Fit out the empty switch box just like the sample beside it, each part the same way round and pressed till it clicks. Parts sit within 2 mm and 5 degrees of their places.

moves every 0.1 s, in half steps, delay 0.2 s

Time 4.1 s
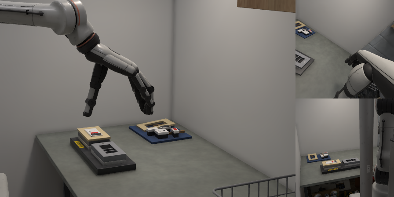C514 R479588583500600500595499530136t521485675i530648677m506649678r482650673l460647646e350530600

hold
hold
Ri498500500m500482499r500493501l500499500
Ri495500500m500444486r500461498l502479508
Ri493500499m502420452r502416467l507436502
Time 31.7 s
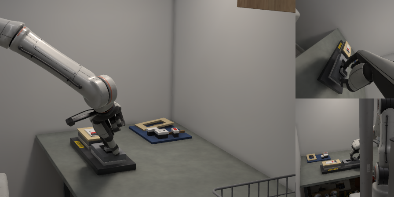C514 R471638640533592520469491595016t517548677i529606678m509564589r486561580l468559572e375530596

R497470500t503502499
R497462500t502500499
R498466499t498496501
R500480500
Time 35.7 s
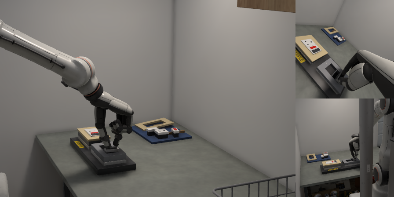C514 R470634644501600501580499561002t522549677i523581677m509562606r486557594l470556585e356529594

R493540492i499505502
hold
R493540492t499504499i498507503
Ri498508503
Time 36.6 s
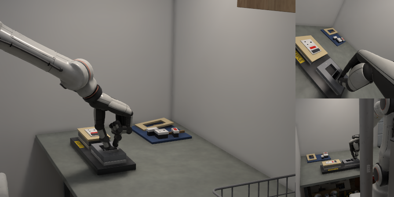C514 R470634644503600503580496560002t521548677i523580678m509562606r486557594l470556585e355529594

R498496499t500489499i497527502
R503482502t500481500i497535501
R507472508496498502500t500482501i499518499
R513476519496492499500t500489501i501501499
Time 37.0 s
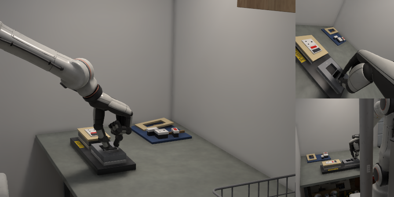C514 R470634644501600501580499561018t521542675i521601679m509562606r486557594l470556585e355529593

R524482535495486496500i501492500
R540490554494478495500i501493500
R549496571493472492500i500496500
R555500580494468491500i500498500
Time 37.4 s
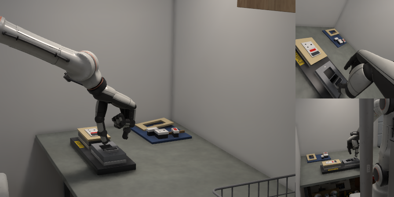C514 R474629650502600497574500567036t521528676i521608678m509562606r486557594l470556585e362529595

R557500584493466490500
R557500584494466488500
R557500584497466488500
R557498584500466487500
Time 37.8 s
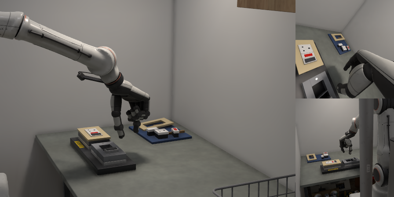C514 R487629667509599491556502583035t521528676i521605678m509562606r486557594l470556585e380531603

R557498582500466487500
R554498582500466487500
R557500582501466486500
R557498582501466486500
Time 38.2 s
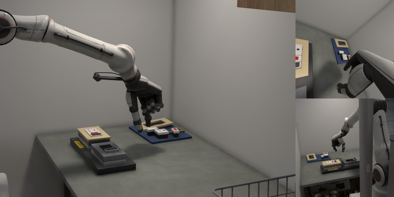C514 R500629686519598491533502594035t521528676i521605678m509562606r486557594l470556585e395537613

R556498579501466486500
R558498580503466485500
R556500579503468485500
R554502575504468488500
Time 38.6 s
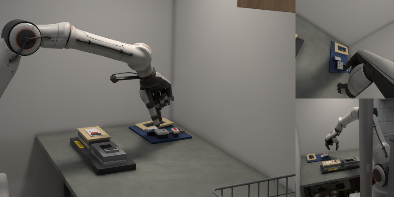C514 R513629704530595496508502600035t521528676i521605678m509562606r486557594l470556585e410548623

R550510567504470488500
R540524550506478489500
R528534536506484492500
R514530518504490495500
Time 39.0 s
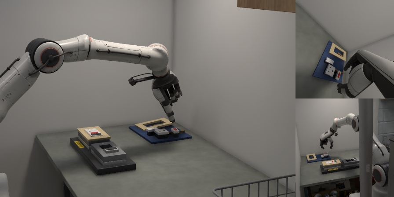C514 R524631721538593504485502599035t521528676i521605678m509562606r486557594l470556585e423564632

R504520505
R500506500
R500502497
hold
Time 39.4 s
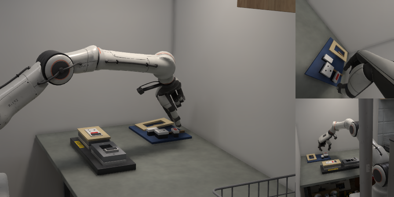C514 R527637725539592507480501598035t521528676i521605678m509562606r486557594l470556585e426568634

hold
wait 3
R498496496
hold
hold
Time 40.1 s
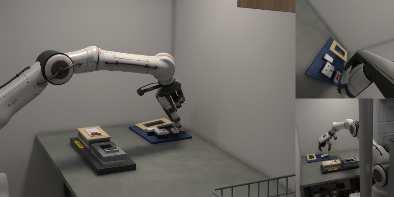C514 R527638725540591508480500598035t521528676i521605678m509562606r486557594l470556585e426568634

hold
R499506494
R500516493503502500500
R499524494
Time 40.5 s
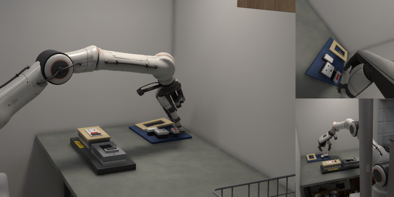C514 R527638724540591508480500598035t521528676i521605678m509562606r486557594l470556585e426568634

R498524496
R498522499
R500516497
R500508497
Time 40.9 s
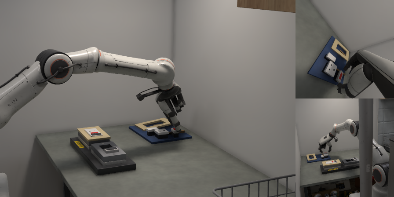C514 R527642724540591508481499598035t521528676i521605678m509562606r486557594l470556585e426568633

hold
hold
R497498498t500503500i500497500
Rt500505500i500495500
Ri500495500
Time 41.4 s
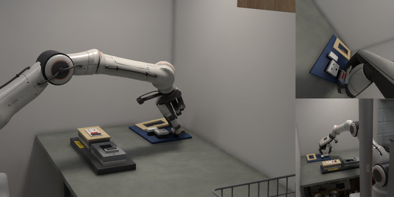C514 R528645724540591508481499598035t521528676i521605678m509562606r486557594l470556585e426568633

Rt500504500i500495500
Rt500503500i500495500
Rt500503500i500495500
Rt500503500i500494500
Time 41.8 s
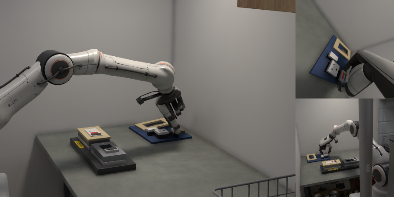C514 R528645724540591508481499598026t521533676i522599678m509562606r486557594l470556585e426568633

Rt500499500i500498500
Rt501510498i501489497m500500498r500500498l500500498
Rt502522495i503479494m500499495r500500496l500500496
Rt503531492i504472491r500500496l501500496
Rm500500495r500500496l501501496
